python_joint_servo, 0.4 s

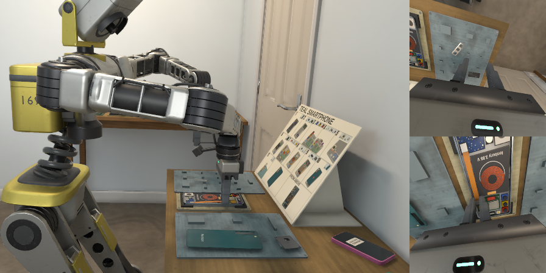R joints 85 14 -105 89 -95 74 -107, 428 -10 25, 0 0 -100, -5 100 0, 9. L joints 110 65 -114 127 -87 81 -118, 347 252 127, 0 0 -100, -6 100 0, 40. Torso joints 393. Base. Camera 308 -992 423, 5 97 -22, 100 -4 5
right.servo_j([1.489, 0.239, -1.828, 1.550, -1.652, 1.294, -1.862])
right.gripper.move(0.009)
left.servo_j([1.916, 1.143, -1.992, 2.208, -1.517, 1.405, -2.055])
left.gripper.move(0.040)
torso.move(0.393)
base.move(0.000, 0.000, 0.000)

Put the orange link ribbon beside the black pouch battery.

right.servo_j([1.490, 0.243, -1.828, 1.553, -1.653, 1.293, -1.861])
right.gripper.move(0.013)
